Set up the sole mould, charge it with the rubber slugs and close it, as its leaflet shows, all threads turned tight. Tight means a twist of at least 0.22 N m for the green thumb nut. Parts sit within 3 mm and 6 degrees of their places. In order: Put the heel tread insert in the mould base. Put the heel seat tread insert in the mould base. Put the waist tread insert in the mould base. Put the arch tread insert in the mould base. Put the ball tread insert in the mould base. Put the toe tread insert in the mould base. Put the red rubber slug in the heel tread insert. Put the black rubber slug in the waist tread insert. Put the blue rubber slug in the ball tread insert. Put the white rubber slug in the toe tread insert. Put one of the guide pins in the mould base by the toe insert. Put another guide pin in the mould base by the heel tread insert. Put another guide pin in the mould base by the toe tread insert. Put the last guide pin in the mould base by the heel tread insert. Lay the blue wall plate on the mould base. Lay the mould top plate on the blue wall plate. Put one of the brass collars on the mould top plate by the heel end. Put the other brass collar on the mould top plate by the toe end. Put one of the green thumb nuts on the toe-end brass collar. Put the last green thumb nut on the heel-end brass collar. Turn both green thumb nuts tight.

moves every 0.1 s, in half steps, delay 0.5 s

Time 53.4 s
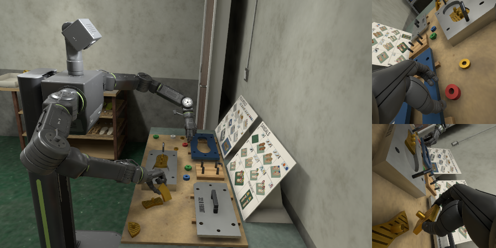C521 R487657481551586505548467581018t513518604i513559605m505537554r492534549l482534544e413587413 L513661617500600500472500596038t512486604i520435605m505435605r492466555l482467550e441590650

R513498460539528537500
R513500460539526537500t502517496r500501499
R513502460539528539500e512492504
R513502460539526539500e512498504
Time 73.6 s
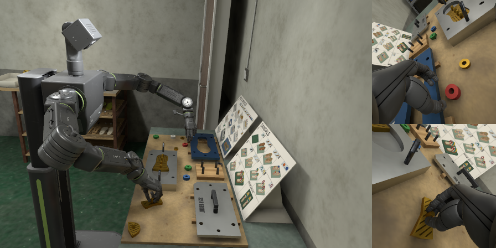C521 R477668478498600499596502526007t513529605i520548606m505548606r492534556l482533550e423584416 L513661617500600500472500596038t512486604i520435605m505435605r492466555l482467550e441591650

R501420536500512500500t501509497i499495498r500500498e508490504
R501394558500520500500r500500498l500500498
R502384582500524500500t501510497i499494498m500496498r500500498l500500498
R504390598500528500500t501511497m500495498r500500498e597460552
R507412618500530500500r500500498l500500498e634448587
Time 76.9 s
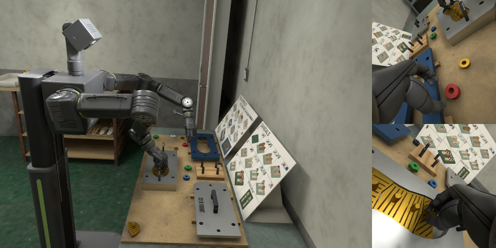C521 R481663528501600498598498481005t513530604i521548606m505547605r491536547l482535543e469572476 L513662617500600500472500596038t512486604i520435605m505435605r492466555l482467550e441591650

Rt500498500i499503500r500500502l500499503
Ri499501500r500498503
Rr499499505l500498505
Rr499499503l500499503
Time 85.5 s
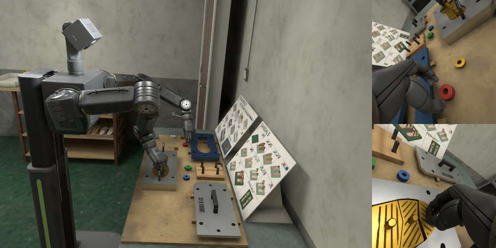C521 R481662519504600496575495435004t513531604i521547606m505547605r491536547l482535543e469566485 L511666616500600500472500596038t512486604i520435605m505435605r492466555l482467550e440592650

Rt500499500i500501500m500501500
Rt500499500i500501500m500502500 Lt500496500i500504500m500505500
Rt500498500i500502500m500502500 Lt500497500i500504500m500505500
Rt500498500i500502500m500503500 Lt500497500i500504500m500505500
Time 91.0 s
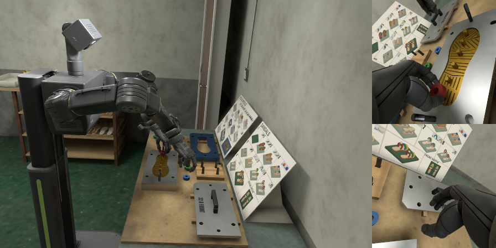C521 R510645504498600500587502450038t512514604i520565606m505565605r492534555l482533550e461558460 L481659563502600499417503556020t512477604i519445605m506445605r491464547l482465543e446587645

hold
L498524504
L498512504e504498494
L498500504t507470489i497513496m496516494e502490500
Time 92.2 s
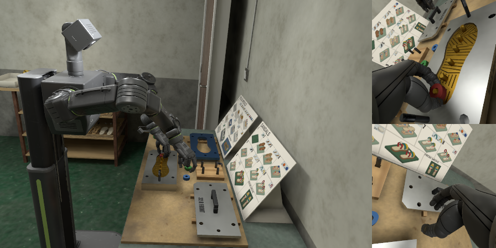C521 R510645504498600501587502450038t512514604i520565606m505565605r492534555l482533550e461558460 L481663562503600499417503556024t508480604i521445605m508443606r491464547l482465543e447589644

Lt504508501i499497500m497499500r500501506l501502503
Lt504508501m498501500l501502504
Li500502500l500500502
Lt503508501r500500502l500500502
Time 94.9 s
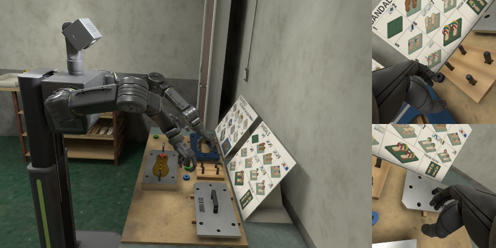C521 R510645504498600500587502450038t512514604i520565606m505565605r492534555l482533550e461557460 L538654565499600500402499521038t513486604i520435605m505436605r491466555l482467550e463584618

hold
hold
hold
hold
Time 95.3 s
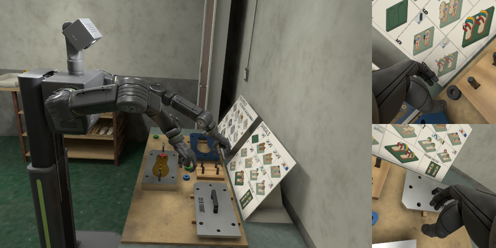C521 R510645504498600501587502450038t512514604i520565606m505565605r492534555l482533550e461557460 L554659565499600499400499508038t513486604i520435605m505435605r491466555l482467550e466593599

hold
L494498502
L492498502
hold
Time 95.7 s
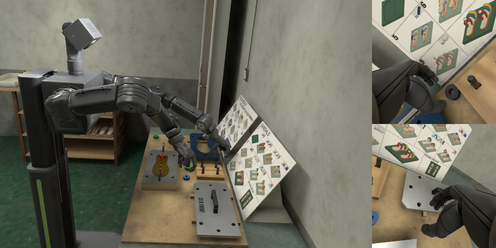C521 R510645504498600501587502450038t512514604i520565606m505565605r492534555l482533550e461557460 L555662565500600500400500507038t513486604i520435605m505435605r491466555l482467550e466595597

hold
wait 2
L494514488
L494532478
L493546474
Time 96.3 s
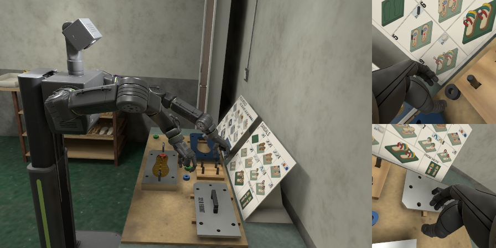C521 R510645504498600501587502450038t512514604i520565606m505565605r492534555l482533550e461557460 L555662565500600500400500507038t513486604i520435605m505435605r491466555l482467550e466595598

L492548484t500497500i500503500m500502500
L494534492t500495500i500505500m500505500
L494516498i500505500
Lt500496500i500505500m500504500
Lt500496500i500505500m500504500
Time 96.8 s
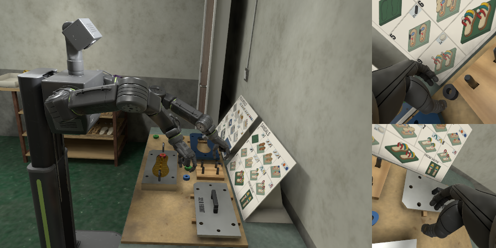C521 R510645504498600500587502450038t512514604i520565606m505565605r492534555l482533550e461557460 L555664564500600500400500507038t513486604i520435605m505435605r491466555l482467550e466597595

Li500505500m500504500
Lt500501500i499500500m500504500
Lt500497499i499502499m500501499
Lt501488498i499505499m500503499r500500498l500500499
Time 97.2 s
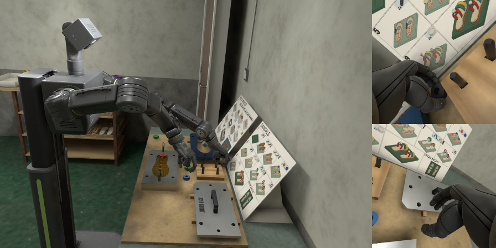C521 R510645504498600501587502450038t512514604i520565606m505565605r492534555l482533550e461557460 L554671561499600500400499507031t513482604i520439605m505439605r491466555l482467550e464602588

Lt501481495i499509498m500506498l500500498
L494492502t501486497i499507499m500505499r500500497l501500498
L492470500t501487497i499509498m500507498l501500498
L490440500t501487497r500500498l501500498e513452546
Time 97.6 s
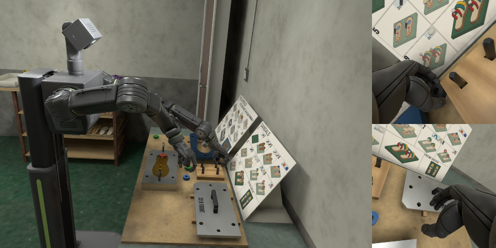C521 R510645504498600501587502450038t512514604i520565606m505565605r492534555l482533550e461557460 L554671561500600500400500507026t513481605i520443606m505442605r491466555l482467550e464602588

L482398498t501486496r500500498l500500498e514418570
L472366497t501484495i499509497m500507497r500500498l500500498
L456348495t502482495i499510497m500508497r500500498l500500498
L438346491t502481494m500509497r500500498
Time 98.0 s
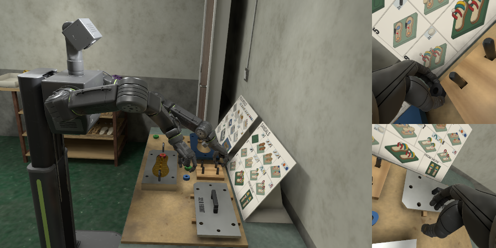C521 R510645504498600501587502450038t512514604i520565606m505565605r492534555l482533550e461557460 L554671561500600500400500507023t513478604i520443605m505442605r491466553l482467548e464602589

L408368484r500499498l500499498e482400580
L379398475r500499498e476410573
L353438471e472428567
L339470468
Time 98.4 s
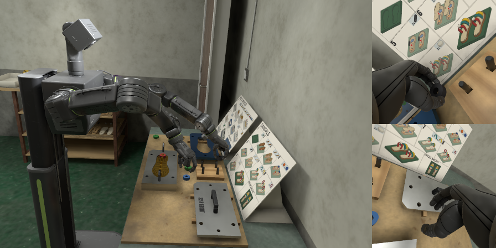C521 R510645504498600501587502450038t512514604i520565606m505565605r492534555l482533550e461557459 L553657561500600500400500507022t513478604i520444605m505443605r492466551l482467546e467591599

L333496466500500502500
L333516466e487488526
L339538466e496504512
L349562469e506524494
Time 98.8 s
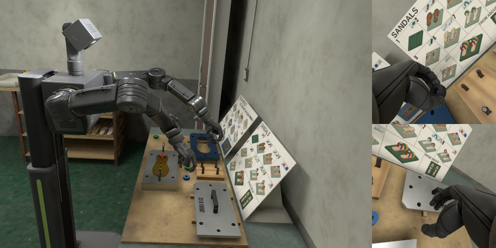C521 R510645504498600501587502450038t512514604i520565606m505565605r492534555l482533550e461558459 L540635558501600500400501507022t513478604i520445605m505443605r492466549l482466544e464573613

L361588471e514536478
L375604473e521538460
L394602478e521544458
L416584482e517548460
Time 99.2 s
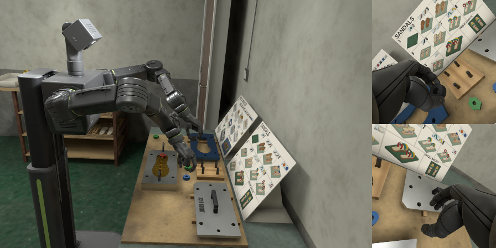C521 R510645504498600501587502450038t512514604i520565606m505565605r492534555l482533550e461558459 L514632553501600500400501506022t513478604i520445605m505443605r492466548l482466544e460567622

L444554489t503482495r500499499l500499499e511538474
Le504522486
hold
hold
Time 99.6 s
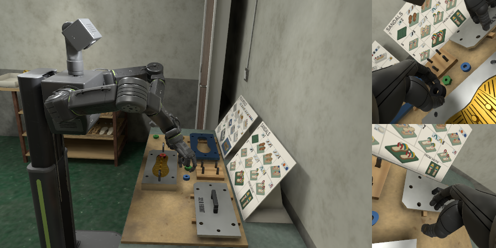C521 R510645504498600501587502450038t512514604i520565606m505565605r492534555l482533550e461558460 L491645548501600500400501506022t513478604i520445605m505443605r492466548l482466544e462571619

hold
hold
hold
hold
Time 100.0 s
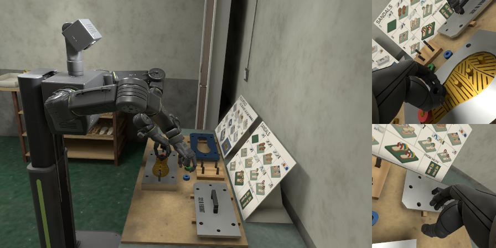C521 R510645504498600501587502450038t512514604i520565606m505565605r492534555l482533550e461558459 L480656546500600500400500507022t513478604i520445605m505443605r492465547l482465543e464577614

L500500502
hold
hold
L500500500
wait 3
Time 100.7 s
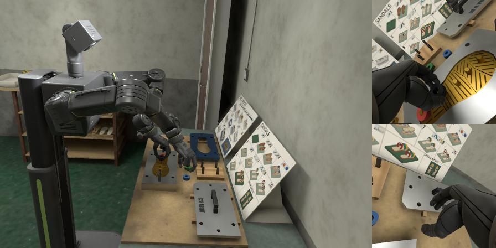C521 R510645504498600501587502450038t512514604i520565606m505565605r492534555l482533550e461558459 L480656546500600500400500507022t514478604i520445605m505444605r492465547l482465543e464577614

L496502498t503472489i498515495m499513495r500499500
L496506498t504464483i497519493m499517492
L496518498t505464482i497519492
L498528498t505463482i496521492m500519492
L498536500t504464482
L498536500
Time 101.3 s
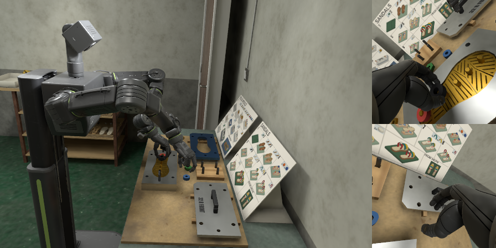C521 R510645504498600501587502450038t512514604i520565606m505565605r492534555l482533550e461558459 L481657546500600500400500507022t514478604i520445605m505444605r492465547l482465543e464578614

L496540502
L498544502
L498540502e502522492
hold
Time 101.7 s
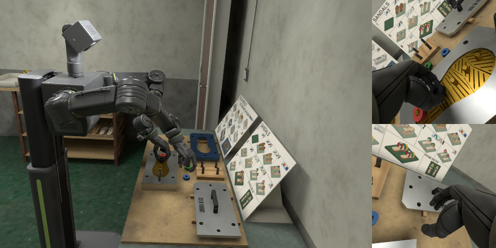C521 R510645504498600501587502450038t512514604i520565606m505565605r492534555l482533550e461558459 L480660545500600500400500507019t515477604i518445605m505445605r492464547l482465543e465580614

hold
L496524502
L496512502
L496498502t501469488i500517495m500513495
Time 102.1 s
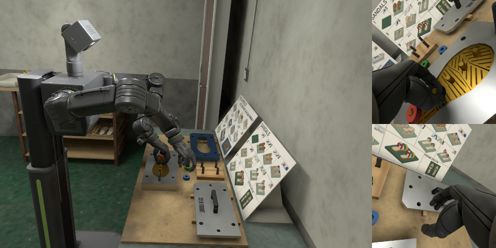C521 R509645504498600501587502450038t512514604i520565606m505565605r492534555l482533550e461558459 L480664545501600500400501506020t515478604i517445605m505445604r492464547l482465543e465583613

L496496502t500489498i501506499m500505499
Lt500501500i499500500m500500499
Li499499500m500499500
Lt500501499i499498499m500498499
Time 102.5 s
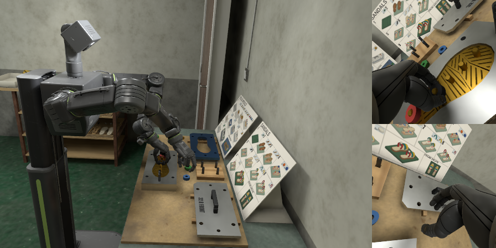C521 R509645504498600501587502450038t512514604i520565606m505565605r492534555l482533550e461559459 L480664545501600500400501507021t516479604i517445605m505445604r492464547l482465543e465583613

Lt500501500i499498500m500498500
Lt499505500i500495500m500495500r500501501l500501501
Lt498505500i501493500m501493500r500500503
Lt498503500i503494500r500501503l500501503
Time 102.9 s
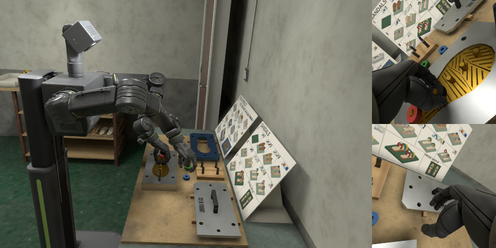C521 R510645504498600501587502450038t512514604i520565606m505565605r492534555l482533550e461558459 L481663545500600500400500507025t516481605i517444606m505444605r492464547l482465543e465583613

Lt497501500i503498500m501498501r500501506l501502504
Lt497501500i502501500l501501505
Lt497501500m500500501r500501504
Ll500500503
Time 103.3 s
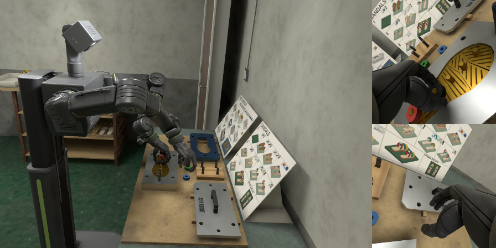C521 R510645504498600501587502450038t512514604i520565606m505565605r492534555l482533550e461558459 L480663545500600500400500507031t516484605i517440606m505440605r492464548l481465543e465583613

Lr500500501
Lr500500501
Lt499502500
hold
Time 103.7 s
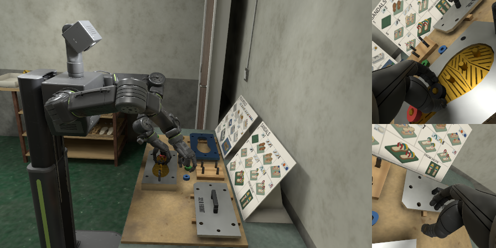C521 R510645504498600501587502450038t512514604i520565606m505565605r492534555l482533550e461558459 L480663545500600500400500507035t513484604i520436605m506437605r492466553l482467548e465583613

R498504514 L498488504
R497516536 L498464508
R497538566 L502432522t500502501e487448532
R496564590e540550587 L505402544t501500500e475424557
R496578596e540562597 L506398576e456420589
R494578584e532566585 L510414608i500499500e435434619
R495560560e521562554 L511446634m500499500e415458636
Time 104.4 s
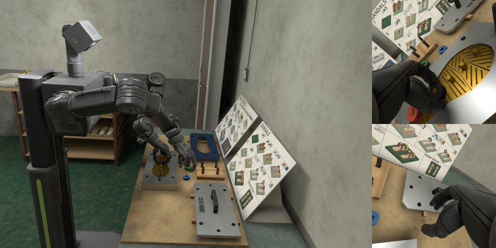C521 R510645505498600501587502450038t512514604i520565606m505565605r492534555l482533550e461558460 L480662545500600500400500507036t511485604i520437605m505437605r492466555l482467550e465582613

R495534532500500498500 L513472648e399480640
R498514512 L513488652e383512641
L513496654e369546633
L513500656t500501500e359558619
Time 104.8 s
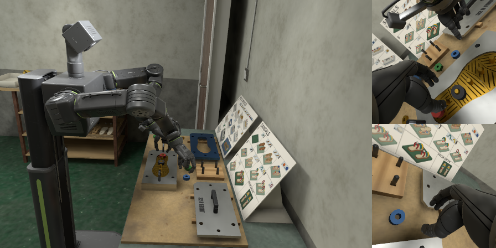C521 R510656518497600500587502450038t512514604i520565606m505565605r492534555l482533550e466565471 L481648553500600500400500507036t512485604i520437605m505437605r492466555l482467550e461572621

L513502658e356556599
L515508658i500499500m500499500e364546575
L513516656
L513530652
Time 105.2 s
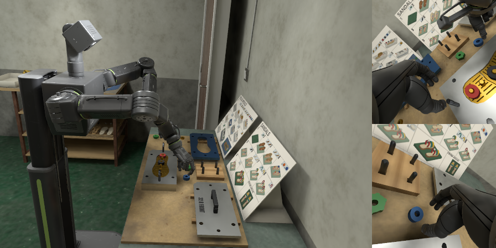C521 R509662524498600500587502450039t512514604i520565606m505565605r492534555l482533550e469572478 L484643578500600499400500507037t512485604i520436605m505436606r492466555l482467550e446567644

L513544648
L513558642
L513568638
L511568624
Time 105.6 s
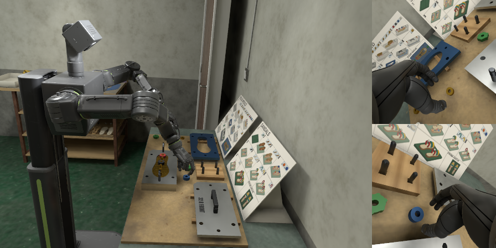C521 R509662524498600500587502450039t512514604i520565606m505565605r492534555l482533550e469572478 L486644604500600499400500507038t512486604i520435605m505435606r492466555l482467550e422576662

L508562606e490516500
L504544576e498514500
L501524542
hold
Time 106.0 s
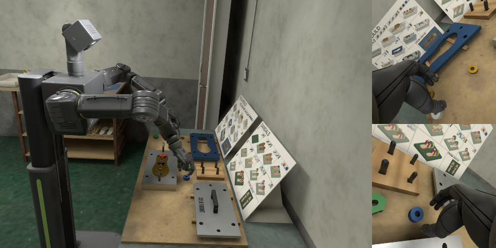C521 R509662524498600500587502450039t512514604i520565606m505565605r492534555l482533550e469572478 L489651628499600499400500507039t512486604i520435605m505435606r492466555l482467550e406581668

L500500502
hold
hold
hold
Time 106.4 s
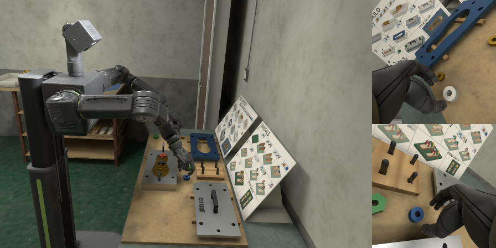C521 R509662524498600500587502450039t512514604i520565606m505565605r492534555l482533550e469572478 L490661645499600499400500507039t512486604i520435605m505435606r492466555l482467550e403584668

hold
L498498496
L498496494
R498498496
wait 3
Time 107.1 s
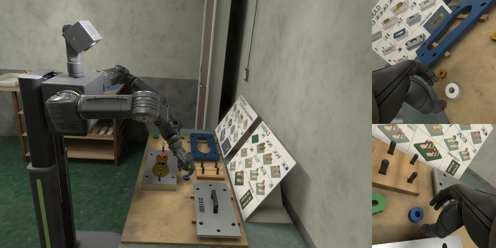C521 R509662524498600500587502450039t512514604i520565606m505565605r492534555l482533550e469573478 L491662647500600500400500507039t512486604i520435605m505435606r492466555l482467550e403585668

R504516508
R512534518e506544516
R512548518e506560514
R508548512 L498500498
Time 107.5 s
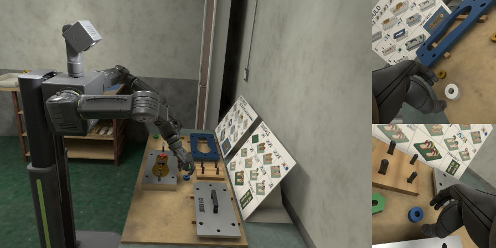C521 R509662524498600500587502450039t512514604i520565606m505565605r492534555l482533550e469572478 L491662646500600500400500507039t512486604i520435605m505435606r492466555l482467550e403585668

R502534504
hold
hold
R498502498t500504500i500496500m500497500
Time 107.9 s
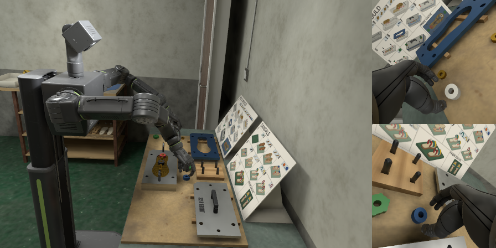C521 R511665526498600500587502450039t512514604i520565606m505565605r492534555l482533550e469575479 L491662646500600500400500507039t512486604i520435605m505435606r492466555l482467550e403585668

Rt500506500i500494500m500495500
Ri500493500m500495500
R498498498t500504500i500493500m500495500
Rt500504500i500493500m500495500
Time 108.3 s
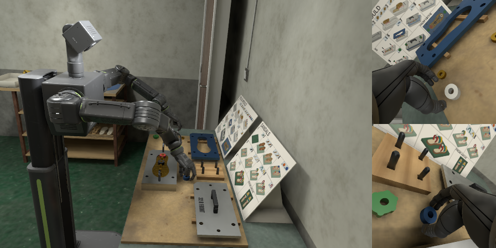C521 R512670527498600500587502450039t512514604i520565606m505565605r492534555l482533550e470582480 L491662646500600500400500507039t512486604i520435605m505435606r492466555l482467550e403585668

Rt500499500i500498499m500495500
Rm500494500
Rt500503499i500496499m500499499
Rt501512498i499492499m500497499r500500499
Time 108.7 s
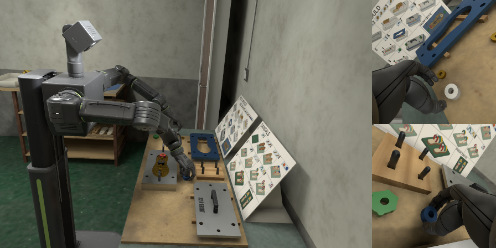C521 R512671527498600500587502450028t513519604i520559606m505560605r492534555l482533550e470582480 L491662646500600500400500507039t512486604i520435605m505435606r492466555l482467550e403585668

Rt501518496i499490498m500496497r500500497l500500498
R498496498m500495498
R496480498t502516496i499490497m500494497
R494458498500498500500r500500498l501500498
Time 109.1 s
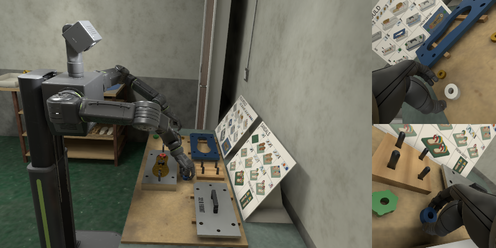C521 R511671527498600500587502450026t512517605i520557605m505555606r492534555l482533550e470582480 L491662646500600500400500507039t512486604i520435605m505435606r492466555l482467550e403585668

R480430500500492500500t503515496r500500498
R464412499500488500500t503516496i498490497r500500498l501501498
R428424500500484500500t503517496i498489497m499494498r500500498l500500498e488422478
R398450502500484500500t503519495i498488497m499493498r500500498e488424490
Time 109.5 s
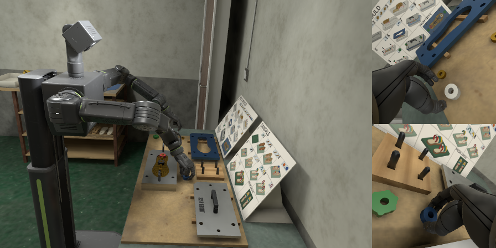C521 R511670527498600500587502450023t511520604i520555606m505555605r492534553l482533548e470582480 L491662646500600500400500507039t512486604i520435605m505435606r492466555l482467550e403585668

R376476501500484500500t504520494i498488496r500500498l500500498e490436508
R372492501500484502500i498487496r500501498e494460512
R390504500500486502500e498482512
R418510498500490502500l500501499e500496514
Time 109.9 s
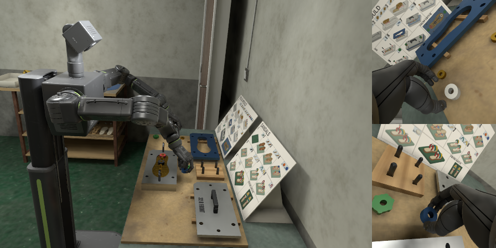C521 R508659527498600500589502454022t512520604i520555606m506555605r492534551l483534546e469576477 L491662646500600500400500507039t512486604i520435605m505435606r492466555l482467550e403585668

R450510497
hold
Rr500501499l500501499
hold
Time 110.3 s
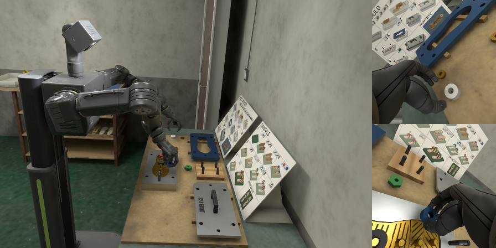C521 R489655528499600500593501462021t512521604i520555606m505554605r492534548l482534544e467565476 L491662646500600500400500507039t512486604i520435605m505435606r492466555l482467550e403585668

hold
R496504496502500496500t503523492i498485494m500491496r499501500
R496510496506500492500t505534484i497479491m500486493l500500501
R496520496t505537483i496478491m500485493
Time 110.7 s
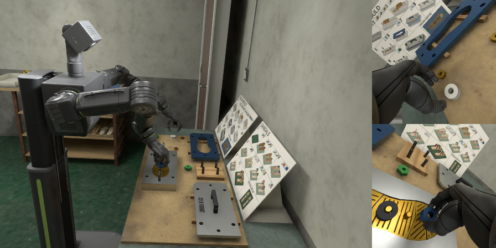C521 R481656528498600500594501465021t512521604i520555606m505554605r492534548l482534543e467564478 L491662646500600500400500507039t512486604i520435605m505435606r492466555l482467550e403585668

R498528496504500494500t506538482i495477490m499483492
R498536496i496476490
R498538498t506536482l500500499
R498544498
R498548498
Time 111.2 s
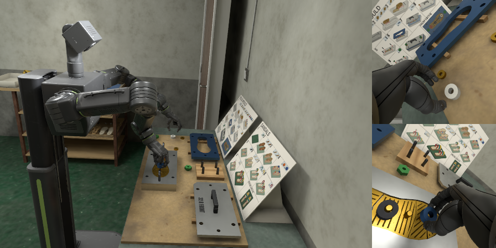C521 R481657527500600501594501465020t512521604i521554605m505554605r491536547l482535543e468565478 L491662646500600500400500507039t512486604i520435605m505435606r492466555l482467550e403585668

R498542496i497478491m501483492e506528514
L500502496
L500516484
R498526500 L501534474
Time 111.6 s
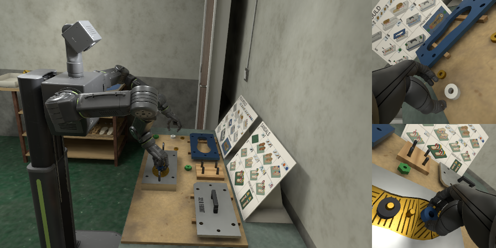C521 R481661527503600503594498465018t510523604i521554605m504553604r491536547l481535543e468569478 L491662646500600500400500507039t512486604i520435605m505435606r492466555l482467550e403585668

R498512502 L503546474
R498500502 L502548482
R498496500 L500534490
hold
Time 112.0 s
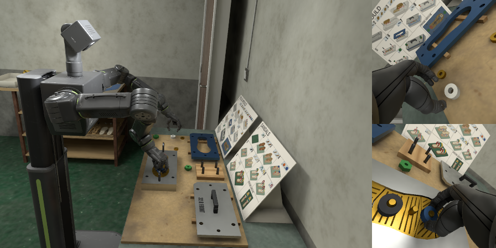C521 R481664527503600503594498465020t512522604i520554605m507553604r491536547l481535542e469571479 L490662646500600500400500507039t512486604i520435605m505435606r492466555l482467550e404584668

hold
Rt504530488i497482494m497486493 Lt501497500i500503500m500503500
Rt501511498i499494499m499495498 Lt501495500i500505500m500506500
Rt500499500i499500500m500500499 Li500505500
